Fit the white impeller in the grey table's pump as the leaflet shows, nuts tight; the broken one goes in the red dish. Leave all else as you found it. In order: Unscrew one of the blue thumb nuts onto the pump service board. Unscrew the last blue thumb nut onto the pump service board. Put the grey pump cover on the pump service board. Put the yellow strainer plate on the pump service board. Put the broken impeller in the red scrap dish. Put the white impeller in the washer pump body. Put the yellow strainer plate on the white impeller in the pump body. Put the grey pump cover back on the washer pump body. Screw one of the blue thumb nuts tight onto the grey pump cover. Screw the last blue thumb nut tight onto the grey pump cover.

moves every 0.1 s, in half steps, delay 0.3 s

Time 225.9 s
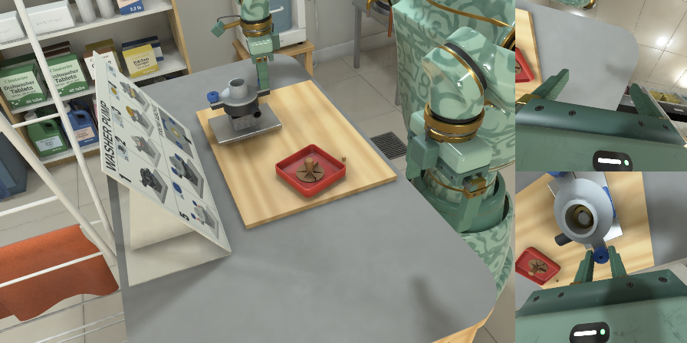C541 R484635484500600500505500600027e497580556 L548623369500600499532500405110e614585345

R500502502502610500500
R500502500502610500500
R500502500502610500500
R500502500500606500500
R500502500500594498500
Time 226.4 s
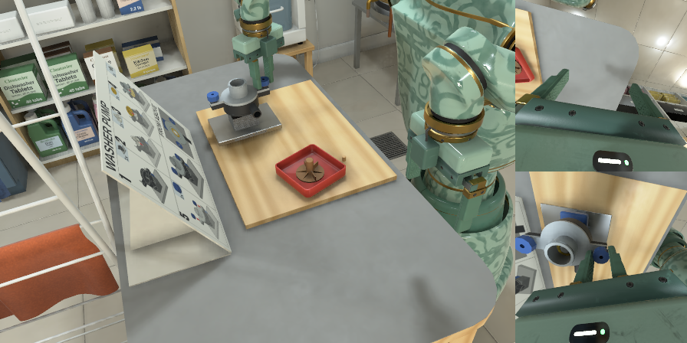C541 R484635484500600500587501549027e497583556 L548623369500600499532500405110e614586345

R500502500500576498500
R500502500500544500500
R500502500500516500500
hold
hold
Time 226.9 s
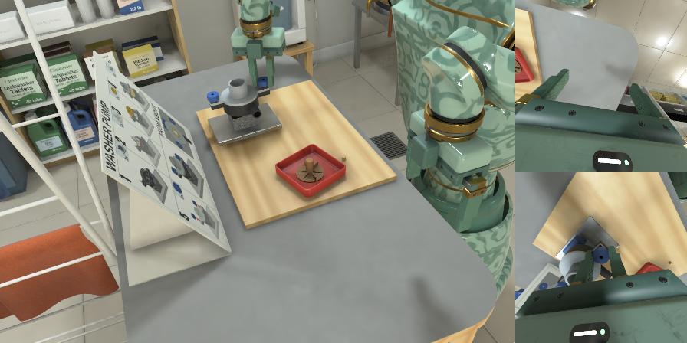C541 R484635484500600500595500468027e496586556 L548623369500600499532500405110e614586345

R500502500500500498511
hold
hold
hold
R502498502500494502500
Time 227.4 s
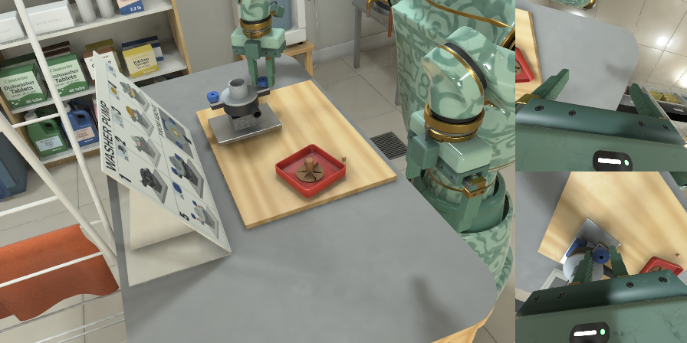C541 R484636484500600500594500465038e496586556 L548623369500600499532499405110e614586345

R500500502500472502500
R500500500500444500500
R500498500500418500500
R502498500500402500500
R502498500500396500500
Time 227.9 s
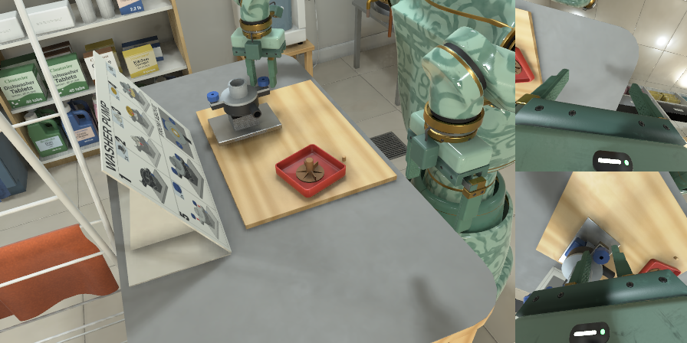C541 R484636484500600500598500479038e496585556 L548623369500600499532499405110e614585345

R500498500500394500500
R500498502500394500500
R500498500498394500500
R502500500498394500500
R502498500500394500500
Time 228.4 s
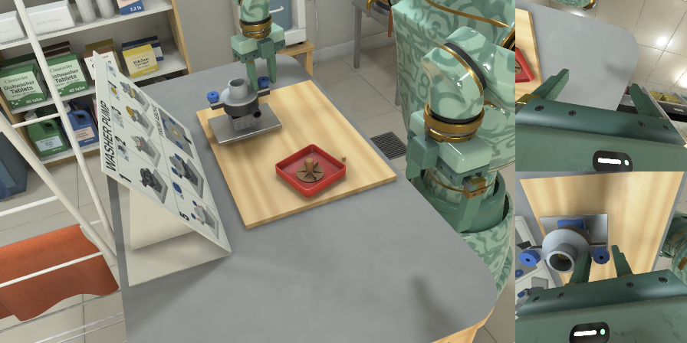C541 R484636484500600500576500566038e497582556 L548623369500600499532499405110e614585345

R502498502500394500500e506480500
R500498500500394500500
R500498500500394500500
R500500500498394500500
R500500500498394500500
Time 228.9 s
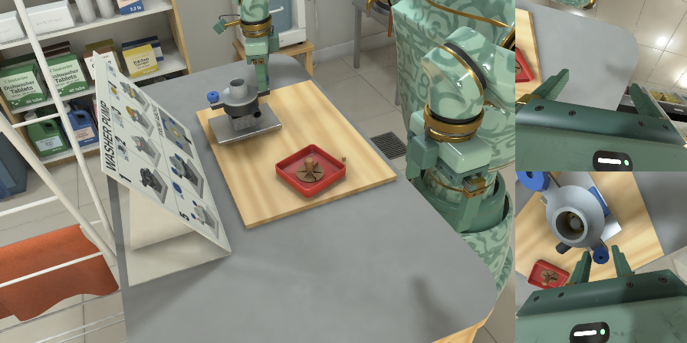C541 R484636484500600500487500599038e498578555 L548623369500600499532500405110e615585345

R502498502500394500500
R502498502500394500500
R502498500500394500500
R500498500498394500500
R500498500498394500500
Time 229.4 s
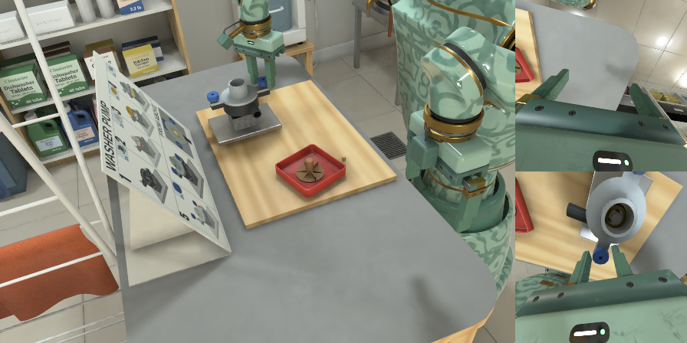C541 R484636484500600500410500543038e499575555 L548623369500600499532499405110e615585345

R500500500500394500500
R502500500500394500500
R502498500500394500500
R502498502500396500500
R500498500500396500500
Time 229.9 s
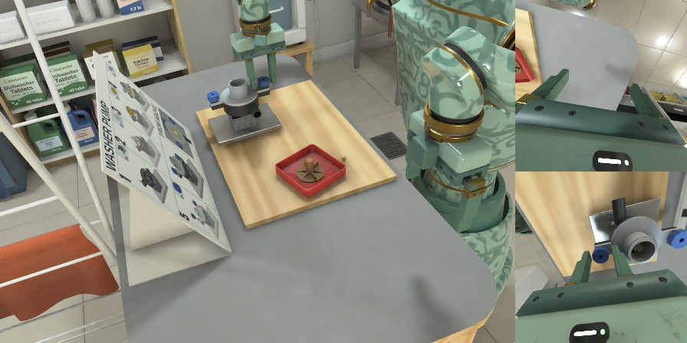C541 R484636484500600500415500448038e499573555 L548623369500600499532499405110e615585345

R500498500500394500500
R500498500500394500500
R502500502500396498500
R502500500500410500500
R500498500500428500500
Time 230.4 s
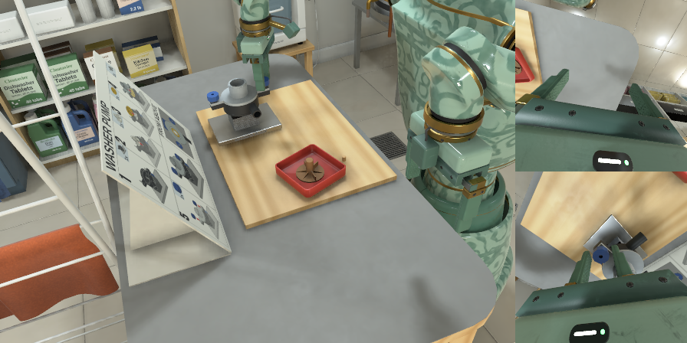C541 R484635484500600500496500400038e500572555 L548623369500600499532500405110e615585345

R500498500500458500500
hold
hold
R502498502500500500462
hold
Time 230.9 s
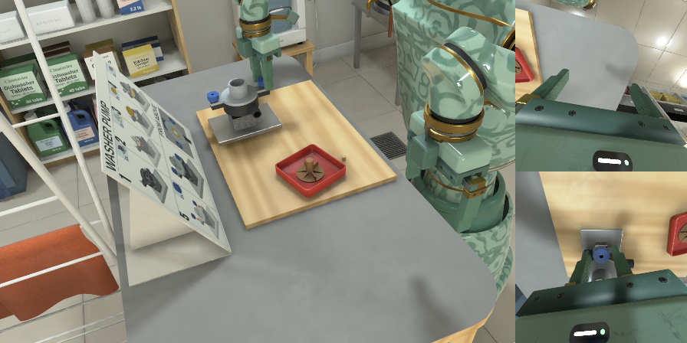C541 R484635484500600500556500417038e500571554 L548623369500600499532500405110e615585345

hold
hold
R500500500500506500500
R500500500500530500500
R500500500500558500500
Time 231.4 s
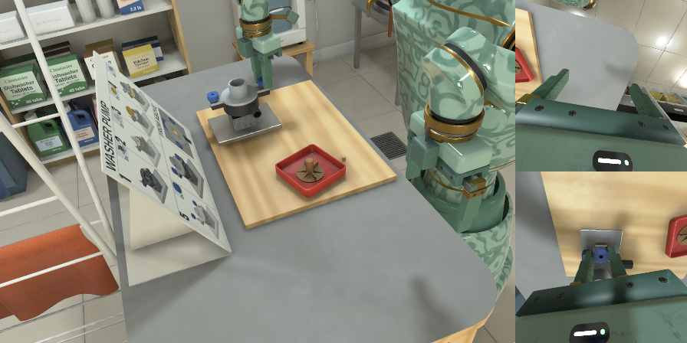C541 R484635484500600500556500417026e500571554 L548623369500600499532500405110e615585345

R500500502500582500500e502496500
R500500502500598500500
R500500502500606500500
R500500500500608500500
R500500500502608500500
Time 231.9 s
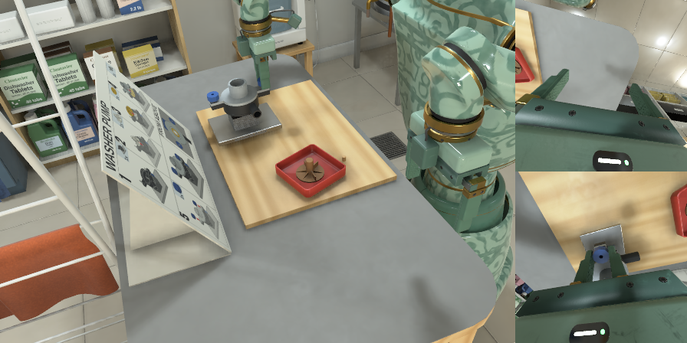C541 R484635484500600500511500401026e500571554 L548623369500600499532500405110e614585345

R500500500502608500500
R500500500502608500500
R500500500502608500500
R500500500500606500500
R500500500500606500500
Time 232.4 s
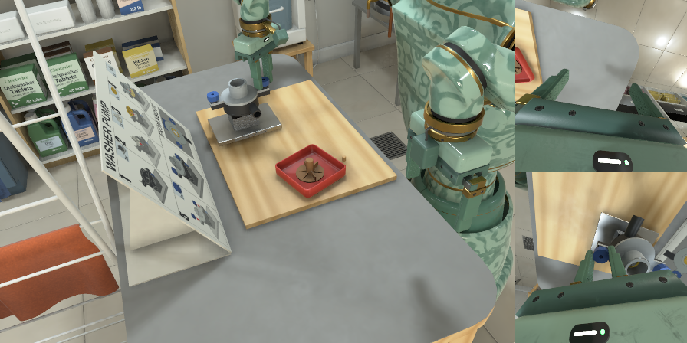C541 R484635484500600500422500437026e500573555 L548623369500600499531500405110e614585345

R500500500500608500500
R500500500500608500500
R500500500502608500500
R500500500502608500500
R500498500500608500500
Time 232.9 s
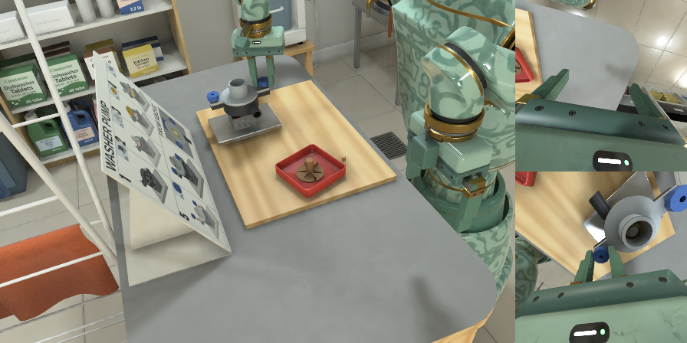C541 R484635484500600500405500532026e499575555 L548623369500600499532500405110e614585345

R498498500500606500500
R498498500502606500500
R498498500502608500500
R498498500502608500500
R498498500502608500500
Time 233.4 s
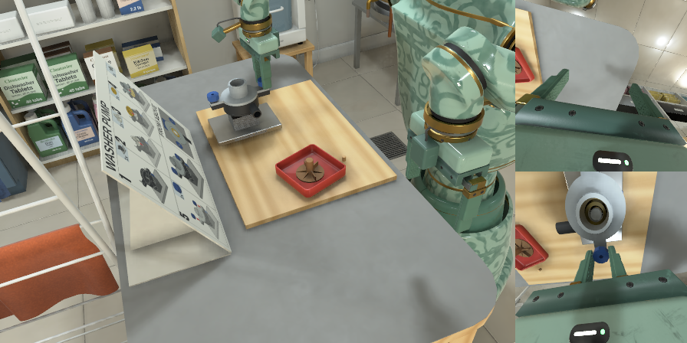C541 R484636484500600500475500597026e498579556 L548623369500600499532500405110e614585345

R498498500502608500500e498506500
R500498500502608500500
R500498500502608500500
R500498500502608500500
R500498500502608500500
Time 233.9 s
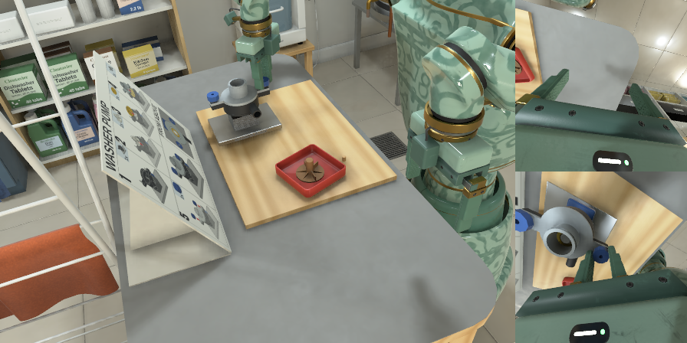C541 R484636484500600499569500573026e497581556 L548623369500600499532500405110e614585345

R500498500500604500500
R500498500500590500500
R500498500500572500500
R500498500500542500500
hold
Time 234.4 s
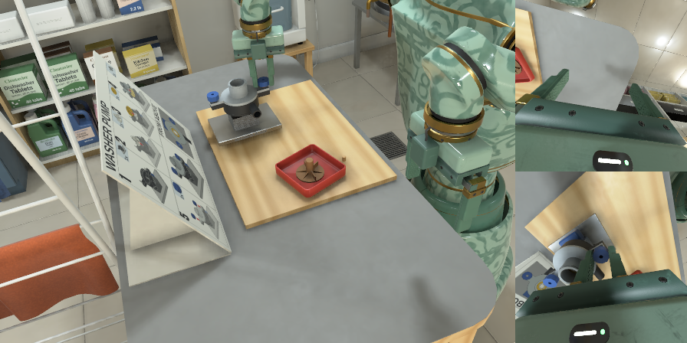C541 R484636484500600500599500484026e496585556 L548623369500600499532500405110e614585345

R500498500500502500500
hold
R500498500500500500512
hold
hold
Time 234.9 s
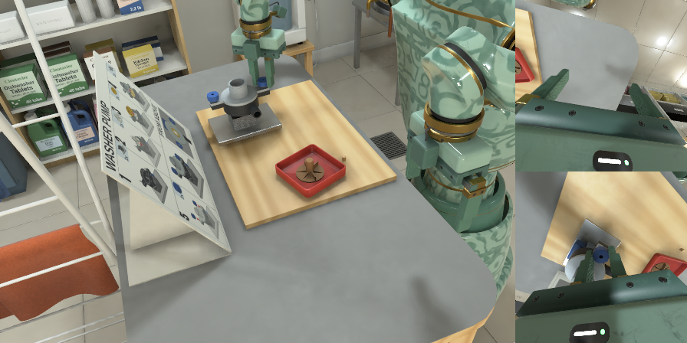C541 R484636484500600500591500459026e496586555 L548623369500600499532499405110e614585345

hold
R502500502500494500500
R502500502500472500500
R500500500500444500500
R500498500500418500500
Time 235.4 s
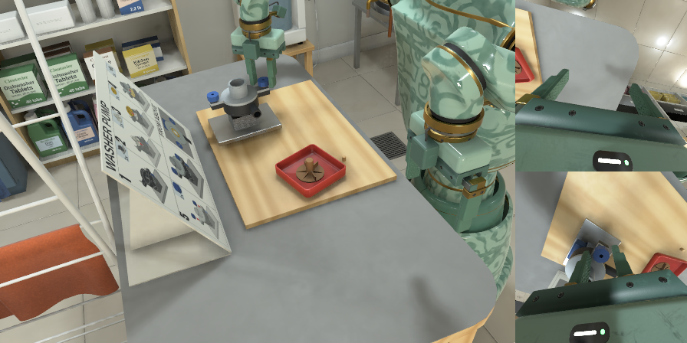C541 R484635484500600500592500460038e496586555 L548623369500600499532500405110e614585345

R502498500500402500500
R502498500500396500500
R502500500498394500500
R500500502498394500500e506480502
R500498502500394500500
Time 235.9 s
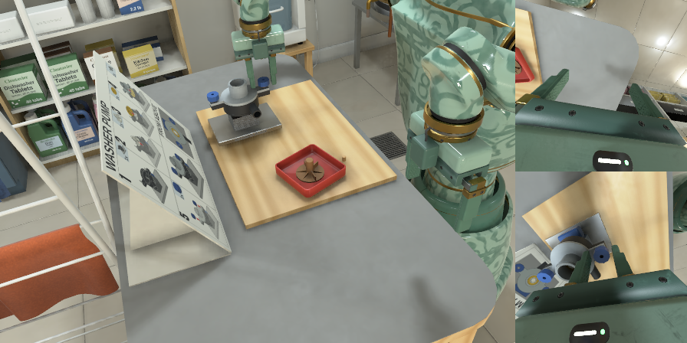C541 R484635484500600500594500533038e496583555 L548623369500600499532499405110e614585345

R502498500500394500500
R502500500500396500500
R500500500500396500500
R500498500500394500500
R502498500498394500500
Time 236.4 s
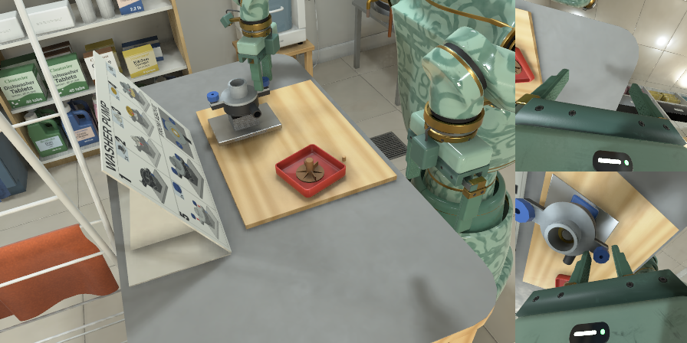C541 R484636484500600500524500597038e498579555 L548623369500600499532500405110e614585345

R502498500498394500500
R500500502500394500500
R500500500500394500500
R500498500498394500500
R502498500498394500500
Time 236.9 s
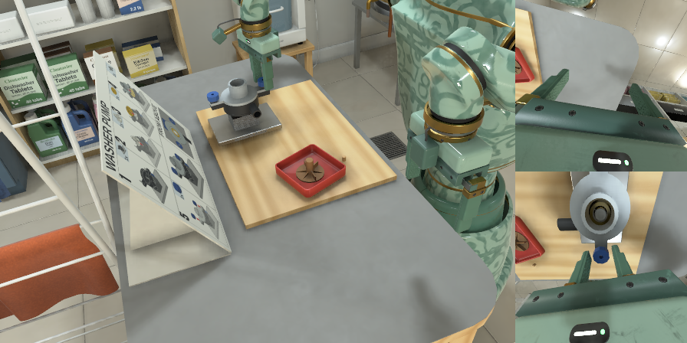C541 R484636484500600500432500574038e498576555 L548623369500600499532499405110e614585345

R502498502500396500500
R502498500500396500500
R500500500500394500500
R500500502500394500500
R500498502500394500500
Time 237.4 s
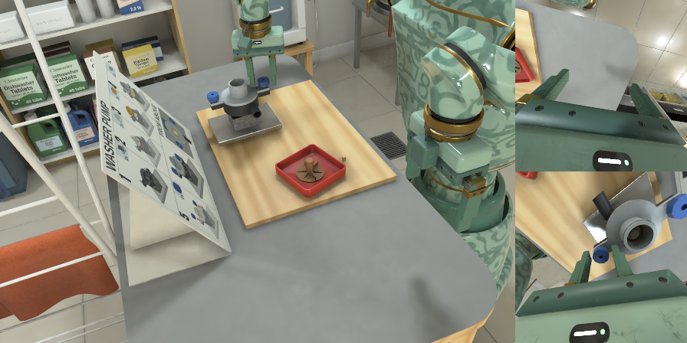C541 R484635484500600500401500484038e499574555 L548623369500600499532500405110e614585345

R502498500498394500500
R502500500498394498500
R500500502500394500500e504488496
R500498500500394500500
R502498500500398500500
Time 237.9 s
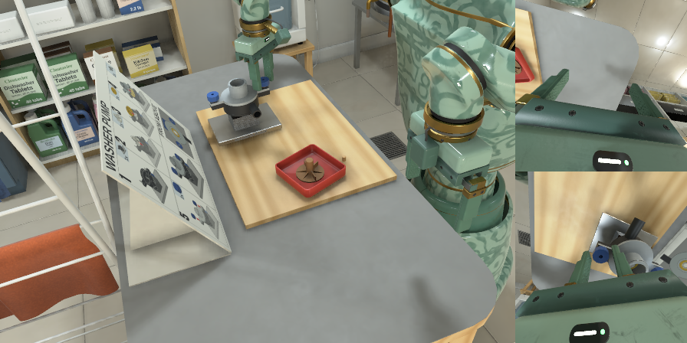C541 R484636484500600500459500409038e500573555 L548623369500600499532500405110e614585345

R502500500500412500500
R500500500500428500500
R500498500500458500500
hold
hold
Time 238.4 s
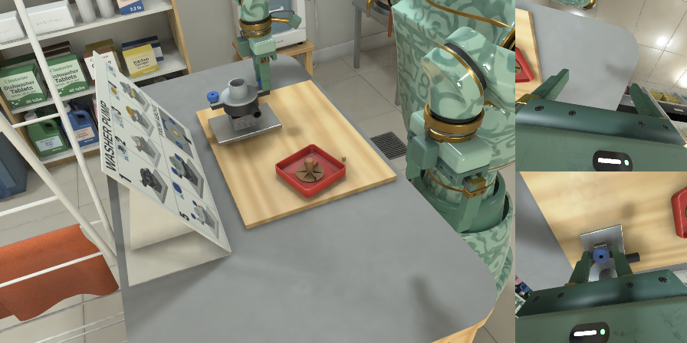C541 R484636484500600500543500410038e500571554 L548623369500600499532499405110e614585345

R502500502500500500462
hold
hold
hold
R500500502500506500500
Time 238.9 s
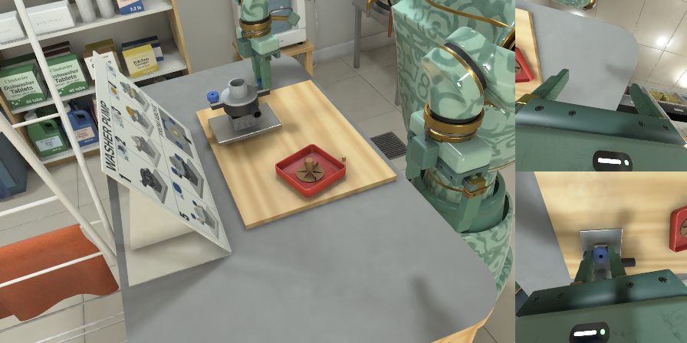C541 R484636484500600500548500413025e500571554 L548623369500600499532500405110e614585345

R500500502500530500500
R500500502500556500500
R500500502500582500500
R500500500500598500500
R500500500500604500500
R500500500500606500500
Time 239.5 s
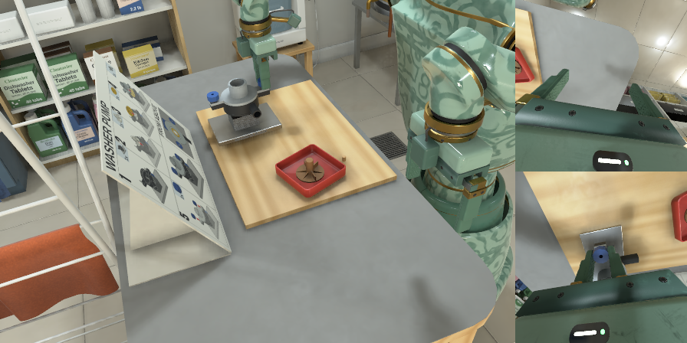C541 R484636484500600500521500402025e500571554 L548623369500600499532500405110e614585345

R500500500502606500500
R500498500502606500500
R500500500500606500500
R500500500500606500500e500500500
R500498500500606500500
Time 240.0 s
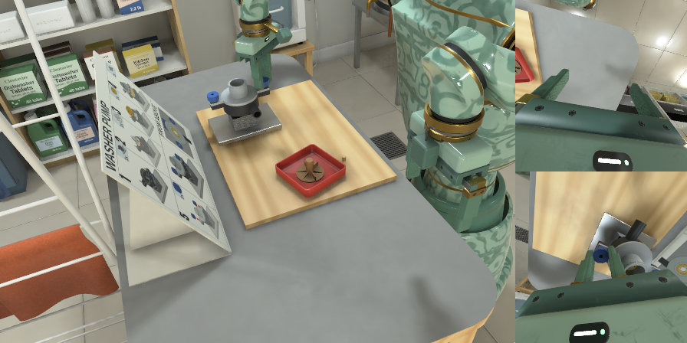C541 R484636484500600500431500428025e499574555 L548623370500600499531499405110e614585345

R500498500502606500500
R500498500502606500500
R500500498500606500500
R498498498500606500500
R498498500500604500500
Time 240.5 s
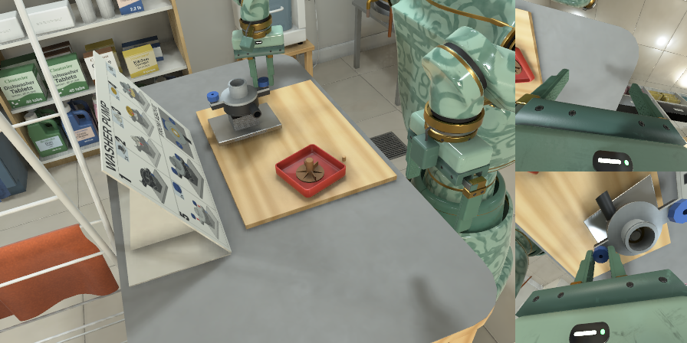C541 R484636484500600500402500518025e499575555 L548623369500600499532499405110e614585345

R498498500502604500500
R498498500502606500500
R498498500502606502500
R498498500502606502500
R498498500502606500500
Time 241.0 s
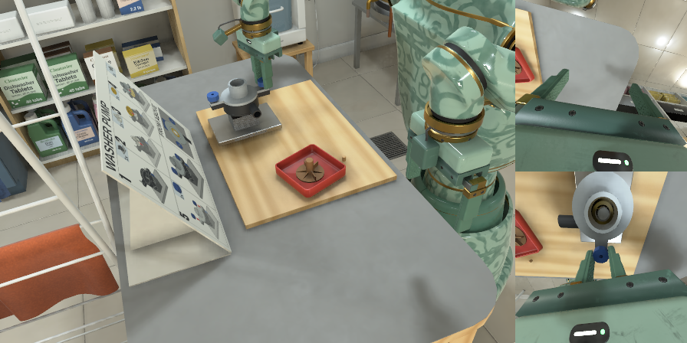C541 R484636484501600500460501592025e498578556 L548623369500600499532500405110e615585345

R498498500502606500500
R498498500502606500500
R498498500502606500500
R498498502502606500500
R498498502502606498500
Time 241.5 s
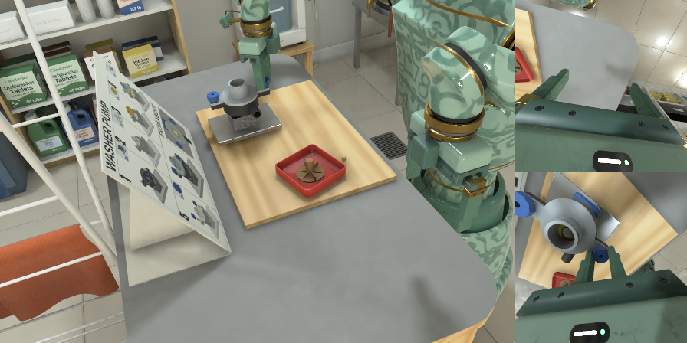C541 R484636484500600499555501584025e497581556 L548623369500600499532500405110e614585345

R498498502502606498500
R500498502502604498500e498506498
R500498502502592498500
R500498502500572500500
R500498502500540500500
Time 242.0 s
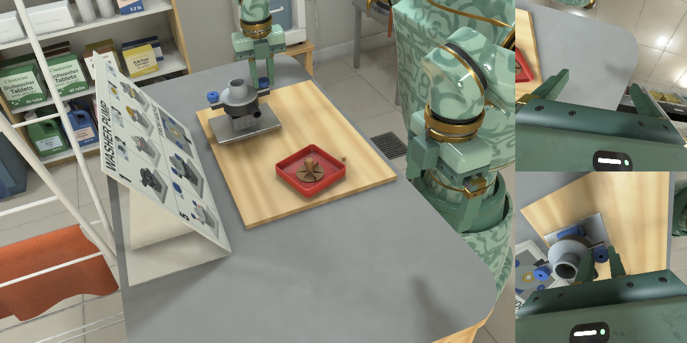C541 R484636484500600500600500501025e496584556 L548623369500600499532500405110e615585345

R500498502500514500500
hold
hold
R500498502500500500513
hold
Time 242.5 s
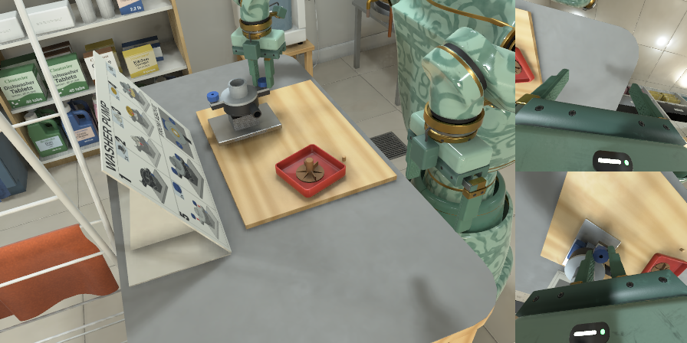C541 R484636484500600500591500458025e496585556 L548623369500600499532500405110e615585345

hold
hold
R502500498500494500500
R502500500500468500500
R500498500500438500500
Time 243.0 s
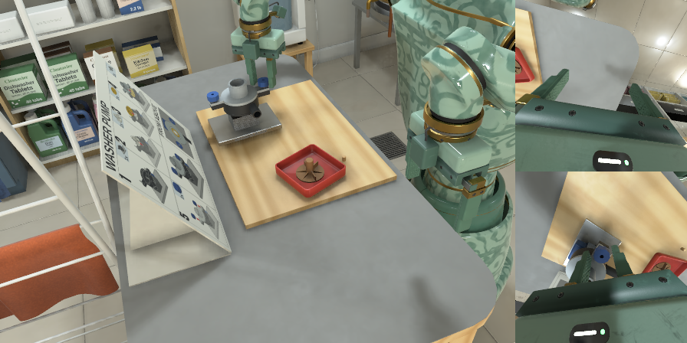C541 R483636484500600500591500458038e496585556 L548623370500600499531499405110e614585345

R500498500500414500500
R502500500500400500500
R502500500500394500500
R502498502500392500500
R500498502498392500500
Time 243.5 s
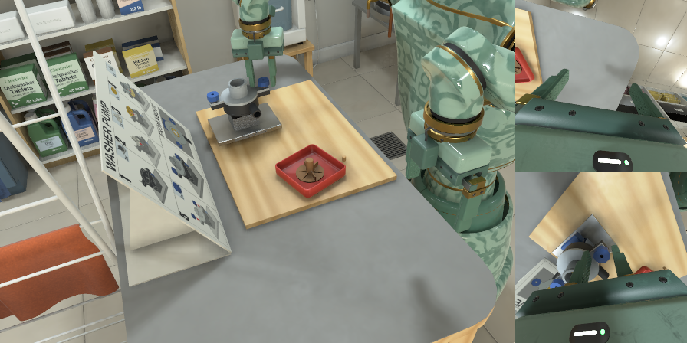C541 R484636484500600500600500507038e496583555 L548623369500600499532499405110e615585345

R500498502498392500500
R500498500500392500500
R502498500500392500500
R502500500500392500500
R500500500498392500500
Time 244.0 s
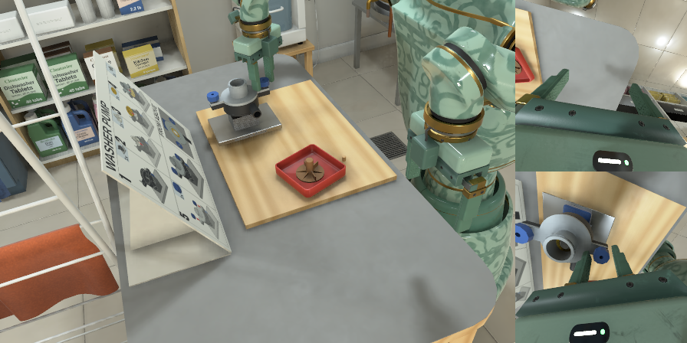C541 R483636484500600500547500588038e497580555 L548623369500600499532499405110e615585345

R500498500498392500500
R502498500500392500500
R502500502500392500500
R502498500498392500500
R500498500498392500500
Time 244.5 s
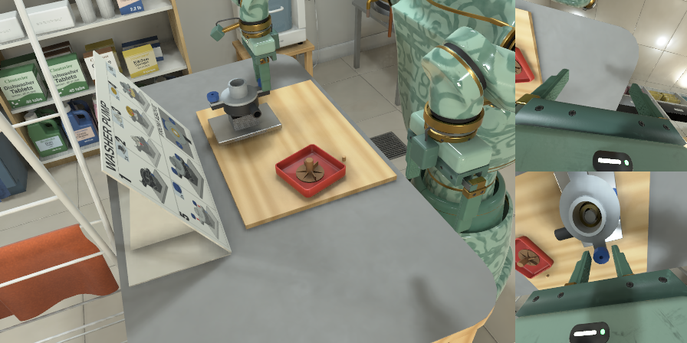C541 R483636484500600500451500587038e498577555 L548623369500600499532499405110e615585345

R500500502500392500500e506484500
R500500500500392500500
R502498500500392500500
R502498500498392500500
R500498502498392500500
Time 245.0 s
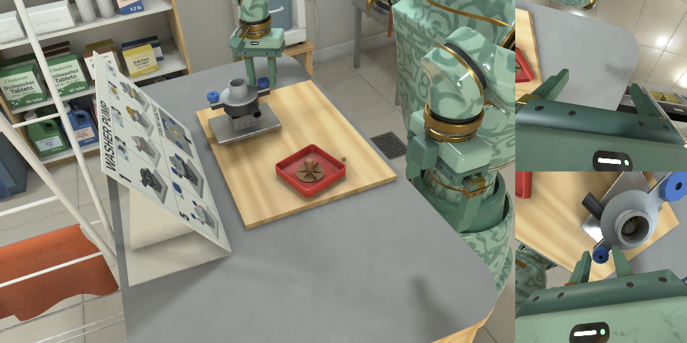C541 R484636484500600500400500505038e499574555 L548623369500600499532499405110e614585345

R500500502500394500500
R502500500500396500500
R502498500500406500500
R500498500500422500500
R500498500500456500500
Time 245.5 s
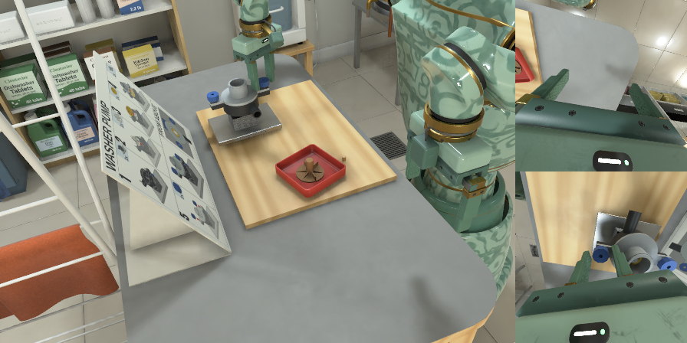C541 R484636484500600500442500418038e500572555 L548623369500600499532499405110e614585345

R500500500500486500500
R502500500500498500500
R502500502500500500462
hold
R500498500
